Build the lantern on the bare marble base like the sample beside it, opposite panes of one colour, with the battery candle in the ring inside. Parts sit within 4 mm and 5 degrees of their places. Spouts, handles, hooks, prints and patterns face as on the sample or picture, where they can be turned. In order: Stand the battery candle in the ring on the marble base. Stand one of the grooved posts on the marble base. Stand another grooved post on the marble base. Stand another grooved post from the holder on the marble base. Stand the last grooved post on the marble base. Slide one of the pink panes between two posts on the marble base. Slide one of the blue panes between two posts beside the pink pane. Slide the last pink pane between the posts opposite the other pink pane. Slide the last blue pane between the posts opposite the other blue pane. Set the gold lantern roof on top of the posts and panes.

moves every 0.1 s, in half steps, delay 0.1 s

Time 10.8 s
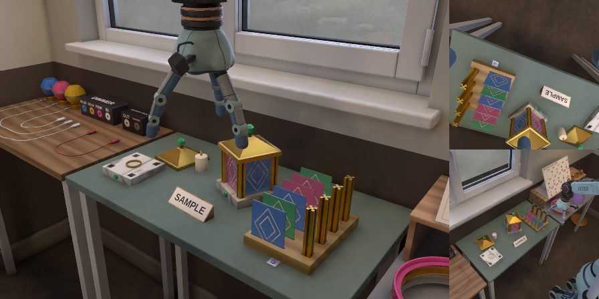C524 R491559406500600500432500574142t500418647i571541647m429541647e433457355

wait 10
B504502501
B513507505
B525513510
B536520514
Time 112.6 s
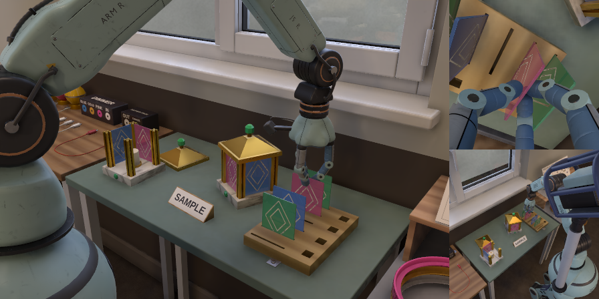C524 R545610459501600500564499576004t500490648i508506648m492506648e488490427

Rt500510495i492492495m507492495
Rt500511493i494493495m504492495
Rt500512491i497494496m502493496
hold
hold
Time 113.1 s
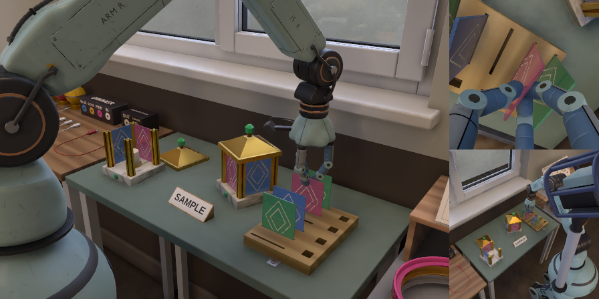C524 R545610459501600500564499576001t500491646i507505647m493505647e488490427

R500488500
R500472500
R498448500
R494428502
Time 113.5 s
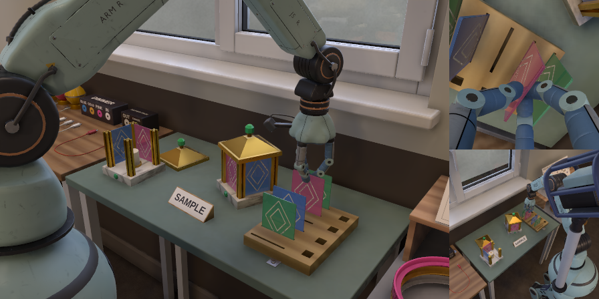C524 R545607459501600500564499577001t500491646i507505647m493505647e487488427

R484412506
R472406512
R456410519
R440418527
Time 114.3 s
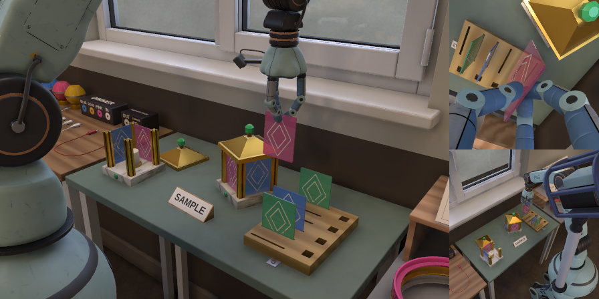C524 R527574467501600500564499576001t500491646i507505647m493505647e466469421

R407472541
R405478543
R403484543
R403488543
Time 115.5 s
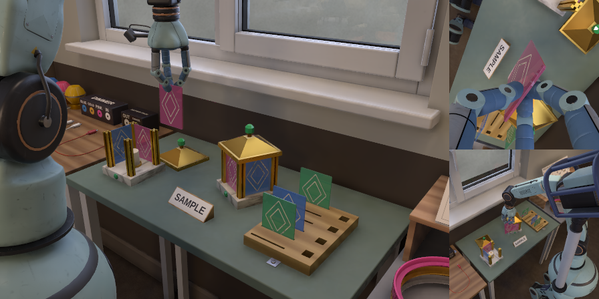C524 R465567495501600500564499576001t500491646i507505647m493505647e442461423

R405518543
R405520541
R407524539
R415528537
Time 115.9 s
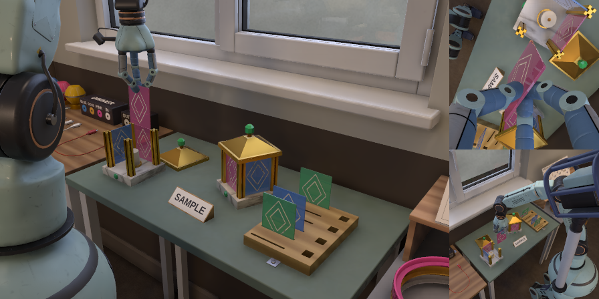C524 R444570505501600500564499576001t500491646i507505647m493505647e437464430

R436528529
R454528521
R474522512
R490514504
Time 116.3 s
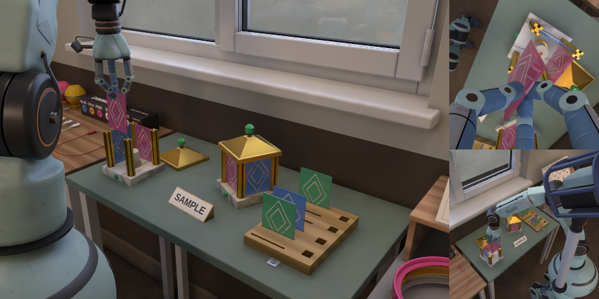C524 R429576511501600500564499577001t500491646i507505647m493505647e432468438

R498508500
hold
hold
hold
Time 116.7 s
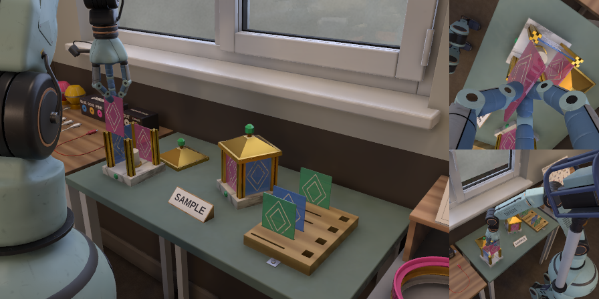C524 R428579512500600500564499577001t500491646i507505647m493505647e432469439

R500504500504498496500
R500508500508496494500
R500508500506496496500
R500510500
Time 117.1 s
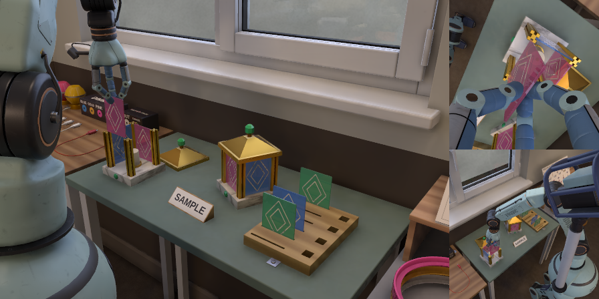C524 R428580512503600504563495578001t500491646i507505647m493505647e432468438

R500510500
R500510500
hold
hold
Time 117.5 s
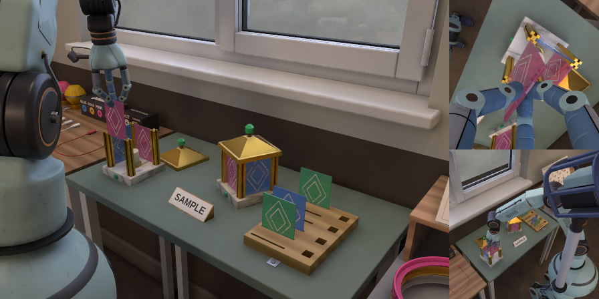C524 R428582512503600504562495578001t500491646i507505647m493505647e431469439

hold
R500514500
R500530498500500498500
R500546498502500498500
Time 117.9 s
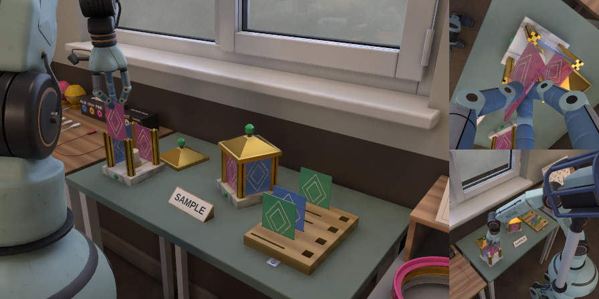C524 R428584512503600504563495578001t500491646i507505647m493505647e431469440

R500556498
R500562500
R500564500502500498500
R500560500
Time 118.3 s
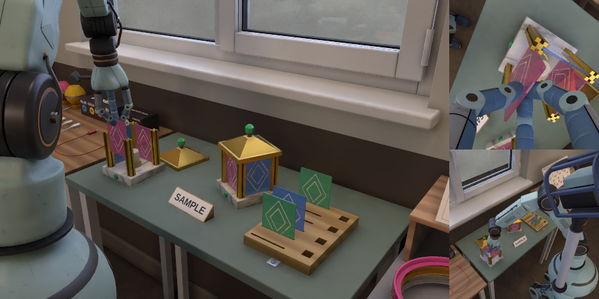C524 R428596512504600505563493578001t500491646i507505647m493505647e431473445

R498550500
R500536500
R500522500502500500500
hold
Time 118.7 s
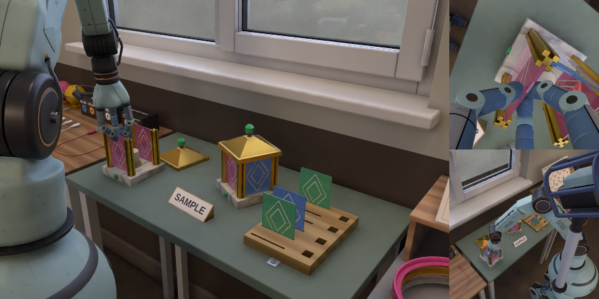C524 R428606512505600506562492578001t500491646i507505647m493505647e431478450

R500502500
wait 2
Rt500492499i506503500m494503500
hold
Rt500492499i506504500m494504500
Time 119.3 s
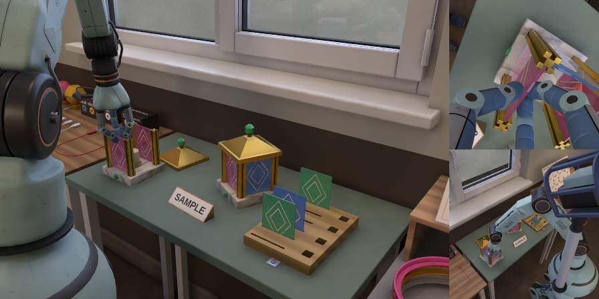C524 R428606512505600507562492578003t500490645i507505647m493505646e431479451

Rt500494501i506504500m493504500
Rt500497501i505502500
Rt500499501
Rt500500501m499500500
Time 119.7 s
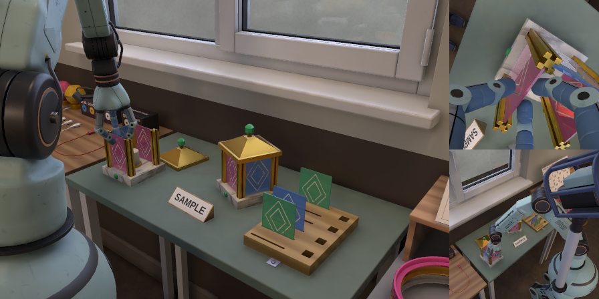C524 R428606512505600507562492578021t500481645i515510647m485510646e431479451

Rm500499501
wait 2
R500488500
R500474500
R504468498
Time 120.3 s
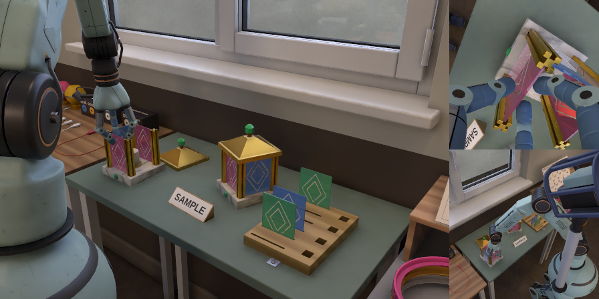C524 R428605512505600506562492578022t500481646i517510647m483509647e431478450

R510466492
R528468480
R548474471
R571478459498500500500
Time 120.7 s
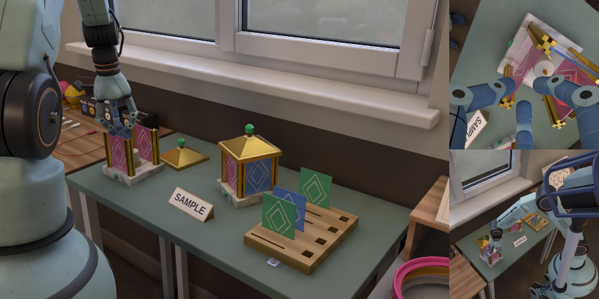C524 R431598510505600507562492578022t500481646i517510647m484509647e432474445

R583480449
R587484445498500502500
R589486445
R589490445496502500500
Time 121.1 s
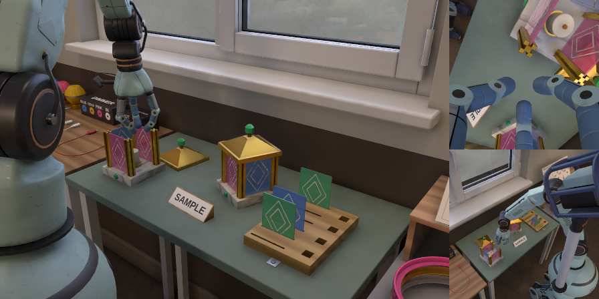C524 R447594499504600506562493578022t500481646i517510647m484509647e439468437

R589492443496502500500
R589494445
R589494445498500500500
R591496443498500500500
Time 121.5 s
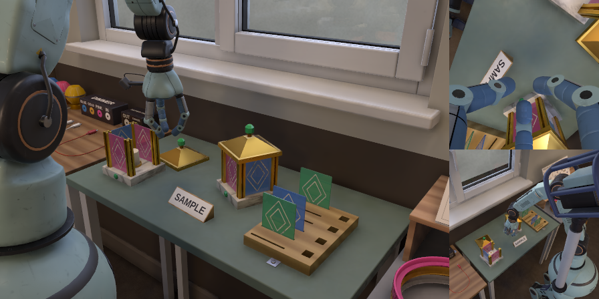C524 R466592487503600505563495577022t500481646i517510647m484509647e446465429

R591498443
R589500445496502500500
R589500445
R589502445498500500500
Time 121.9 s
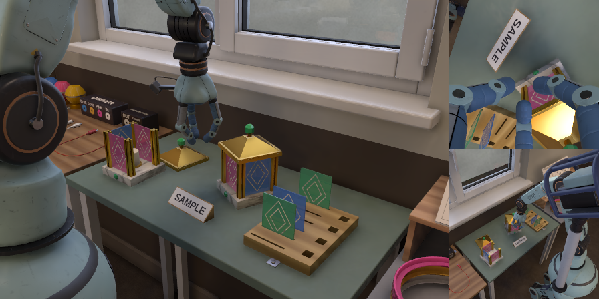C524 R486592475502600503563496577022t500481646i517510647m484509647e453465424

R591504443498500500500
R591506443
R589508445498502500500
R587512445
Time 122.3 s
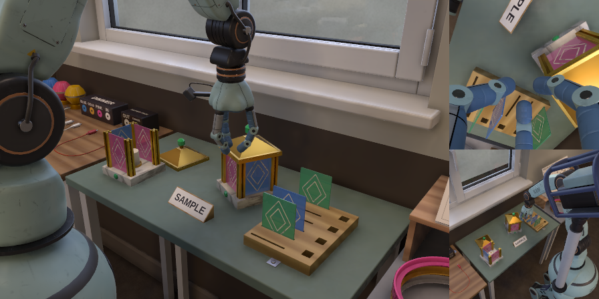C524 R505592463502600502564497577022t500481646i517510647m484509647e461466421

R587516445496500500500
R583522449
R579528451498500500500
R561532463
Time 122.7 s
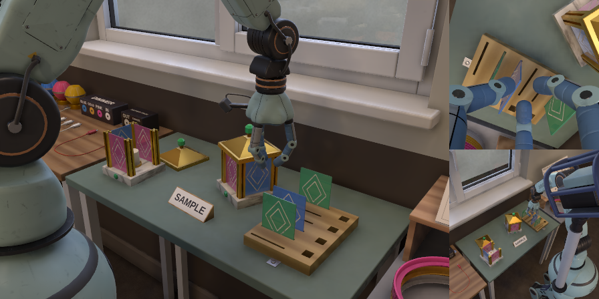C524 R523596451500600501564499577022t500481646i517510647m484509647e471471419

R540532475
R518526488
R506518496
R500508500
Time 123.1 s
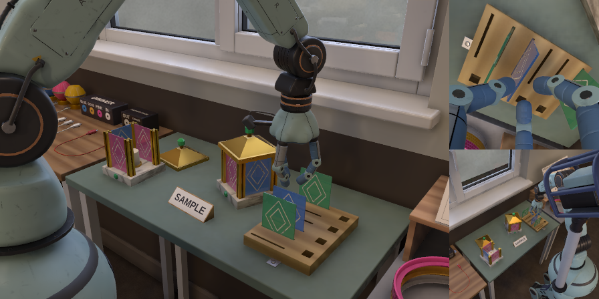C524 R533602445500600500564500577022t500481646i517510647m484509647e479476419

hold
hold
hold
R500508500
R500518500
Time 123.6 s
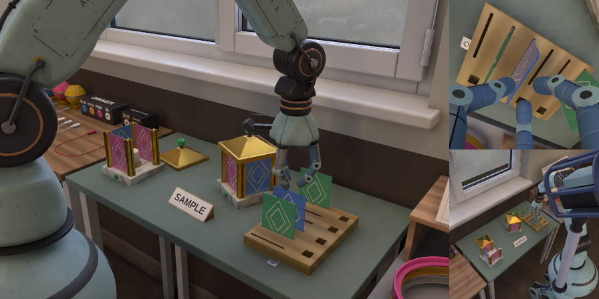C524 R533603445501600500564499577022t500481646i517510647m484509647e480477419

R498526500
R498528500500502500500
R500522500
R500516500
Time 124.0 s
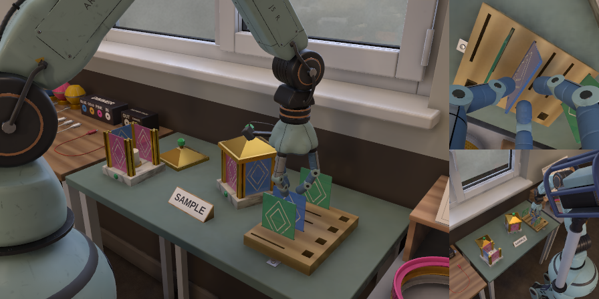C524 R533608445501600500564499576022t500481646i517510647m484509647e482479421

R500508500
hold
hold
Rt500508500i494496500m507496500
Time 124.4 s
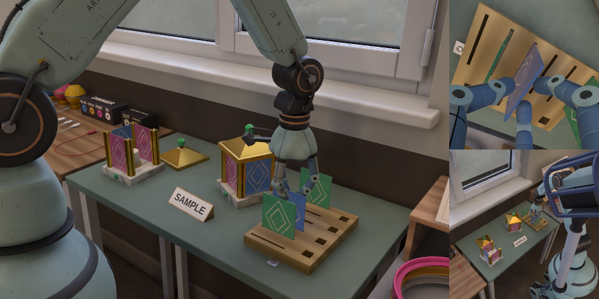C524 R533610445501600500565499576022t500481646i517510647m484509647e483480421

Rt500508501m506497500
Rt500509500i494496500m506497500
Ri494497500m505497499
Rt500504500
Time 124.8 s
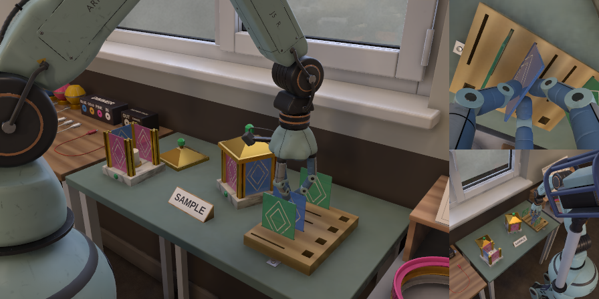C524 R533610445501600500565499576008t500489647i511506647m489506647e483480421

Rt500505499i493496498m506496498
Rt500507498i492494497m507495498
Rt500509497i492493496m507494498
Rt500510496i493492496m507492497
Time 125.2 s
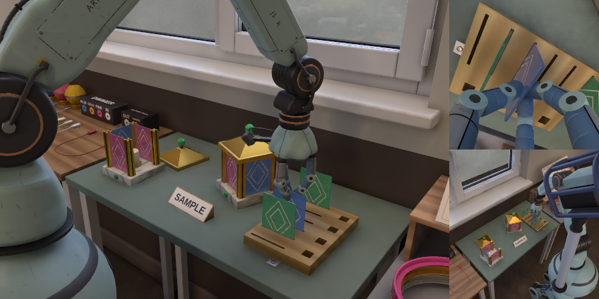C524 R533610445501600500565499576002t500491648i507505648m493505648e483480421

Rt500511494i493491494m507492495
Rt500511492i495491495m506491495
hold
R500498500
R500486500
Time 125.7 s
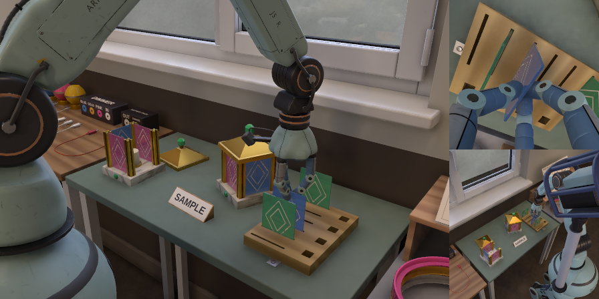C524 R533610445501600500565499576001t500490647i507504647m493504648e483480421

R500470500
R498444502
R492424506500498502500
R480416516500486502500
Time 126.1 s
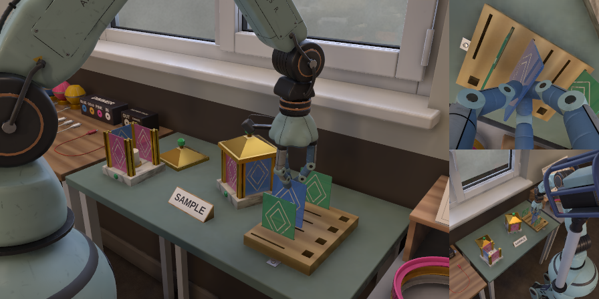C524 R532601445501600500565499576001t500490647i507504647m493504648e480477419

R466418526498474500500
R451428537498466500500
R441440545500462500500
R435452549500462502500
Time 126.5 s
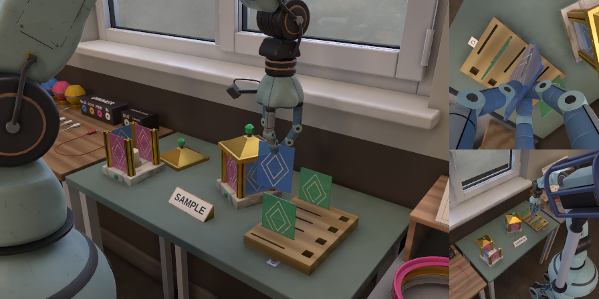C524 R524585451501600500548500588001t500490647i507504647m493504648e468468417

R431458551500462502500
R429466553500462500500
R427472555500462500500
R425478555500462502500
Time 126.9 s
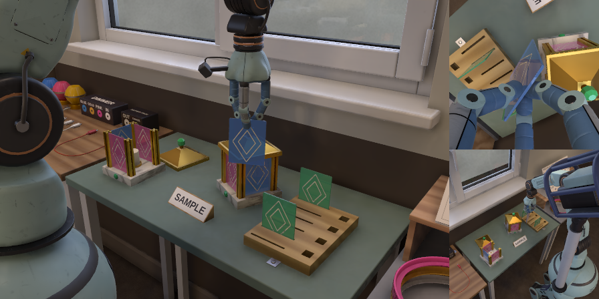C524 R509576463501600500521500598001t500490647i507504647m493504648e457463416

R425482557500462502500
R425484559502462502500
R423486559502462502500
R423490557500462502500
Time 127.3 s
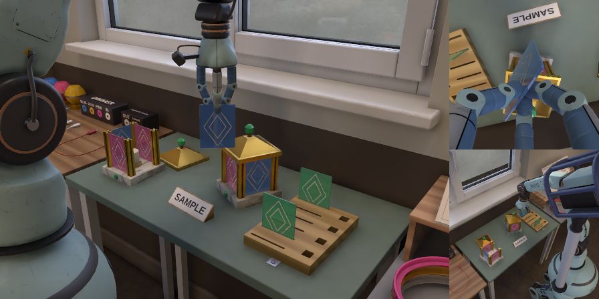C524 R493572475501600500492500600001t500490647i507504647m493504648e451461417

R423494557500462502500
R423496557502462502500
R423498559502462500500
R423500559500462500500
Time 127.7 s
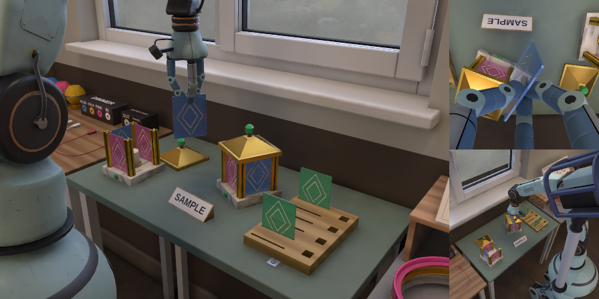C524 R476571488500600500464500593001t500490647i507504647m493504648e446461421

R423502557500462502500
R423506557500462502500
R425508557502462502500
R423514559502460502500
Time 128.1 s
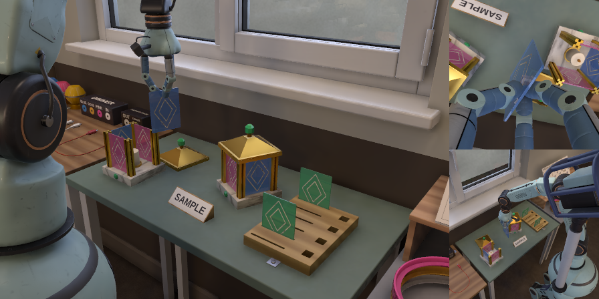C524 R460572500500600500439501579001t500490647i507504647m493504648e443464428

R427516555502464500500
R439520545500478500500
R452522535
R472522520
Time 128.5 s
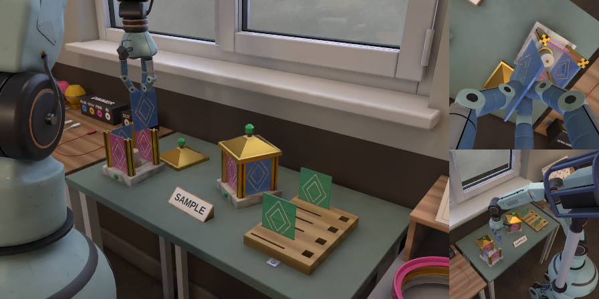C524 R445575511501600499423501564001t500490647i507504647m493504648e438468437

R490516508
R498508500
hold
R500500500
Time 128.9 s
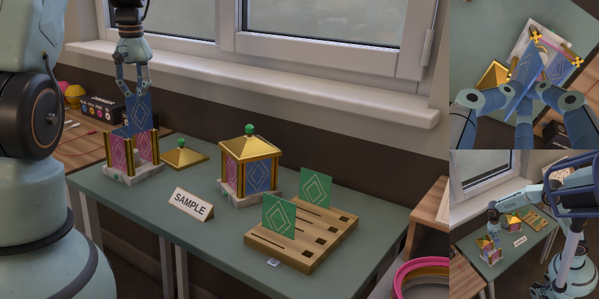C524 R443578513500600500424500565001t500490647i507504647m493504648e437470440

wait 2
R500504502502500502500
R500508504504500504500
R500510502
R500512500
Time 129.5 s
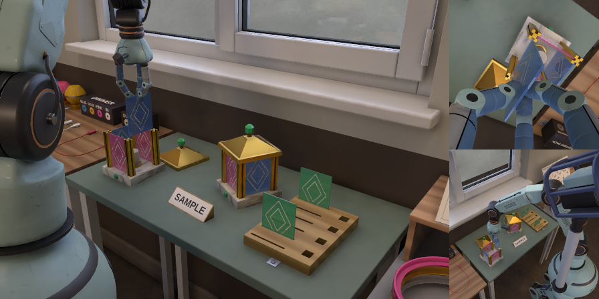C524 R443579514499600501424498565001t500490647i507504647m493504648e438470440

R500512500
R500510500
R500506500
hold
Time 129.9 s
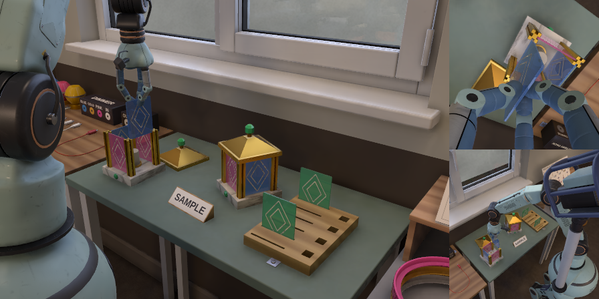C524 R443582514498600502424498565001t500490647i507504647m493504648e438471441

hold
hold
R500512500
R500528498
R500546496502500500500
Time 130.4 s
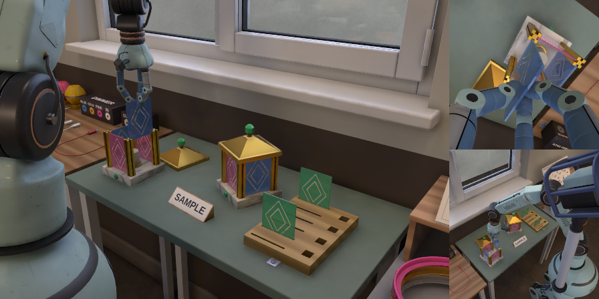C524 R442583514498600502424498565001t500490647i507504647m493504648e438471442

R500556496
R502562498
R502562500502500500500
R500558500
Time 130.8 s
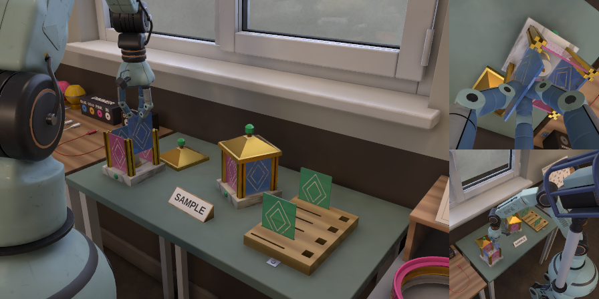C524 R443594513498600502424497565001t500490647i507504647m493504648e439475446

R500550500
R500536500
R500522500
hold
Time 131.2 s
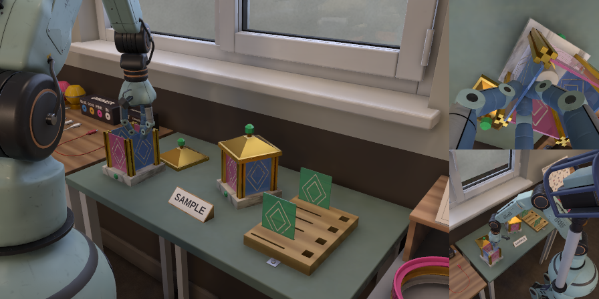C524 R443605513498600503424497564001t500490647i507504647m493504648e440480451

hold
hold
Rt500492500i506503500m494503500
Rt500493498
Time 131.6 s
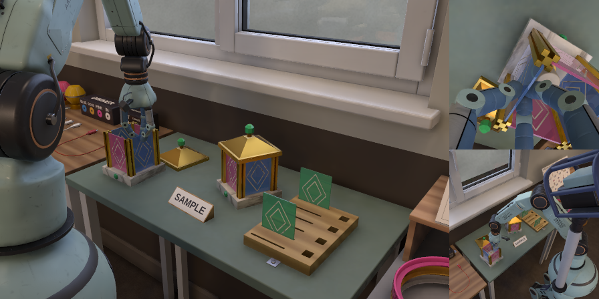C524 R443606513498600503424497564001t500490647i507504647m493504647e440481452

Rt500492498i506504500m494504500
Rt500492500i506504500m494504500
Rt500497501i505503500m495503500
hold
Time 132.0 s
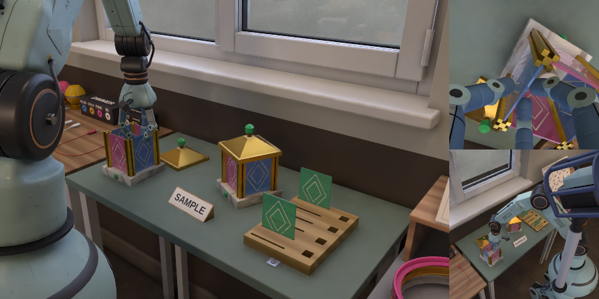C524 R443606513498600503424497564019t500479645i514508647m486508647e440481452

Rt500502501m498501500
hold
hold
R500490500t500498495i510506488m490506488
R504478504t500492486
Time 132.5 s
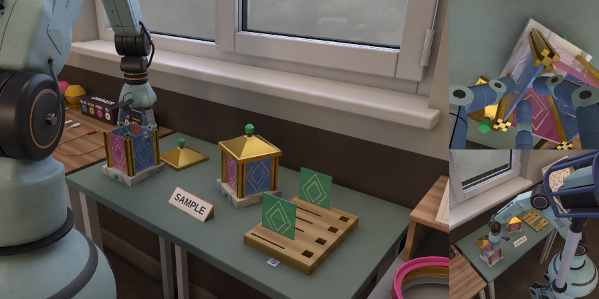C524 R443606513498600503424497564022t500481646i517509646m484510646e440481452

R516468518t500491488m491505491
R530468534500502500500i503502495m497501495
R547480553500506500500t500498498i500500497m500500497
R559494569498510498500
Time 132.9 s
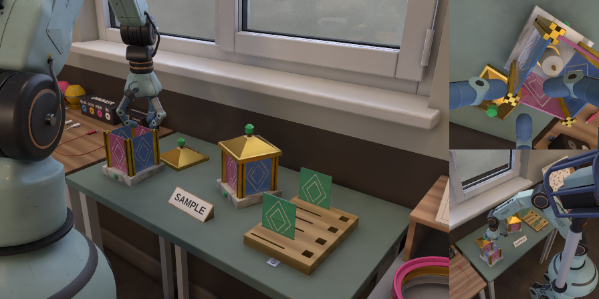C524 R449599520498600503425496566040t500472634i525514633m476514633e442482452

R563512573496514498500t500499500
R563526573498514498500t500500499
R555542563498512498500
R545552553498510498500
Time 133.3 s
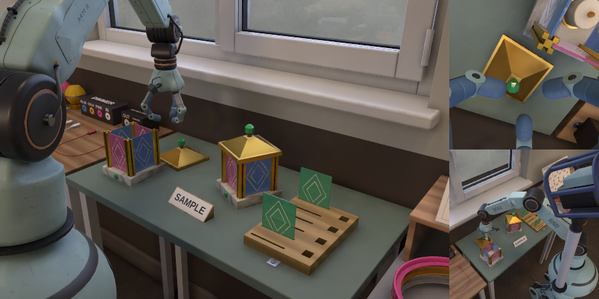C524 R461603534499600501431499572040t500472633i524514633m476514633e446492460

R529556536
R516548520
R506532506
R502518500
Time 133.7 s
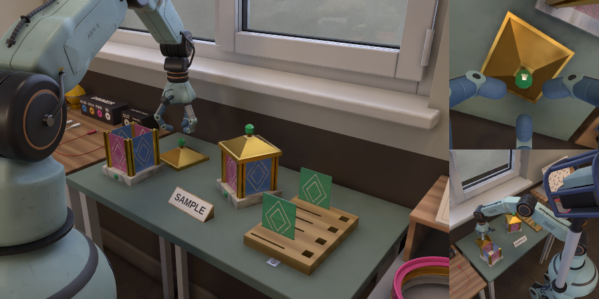C524 R466614541500600500433500574040t500472632i524514633m476514633e449507468

R500508500
R500504500
hold
hold
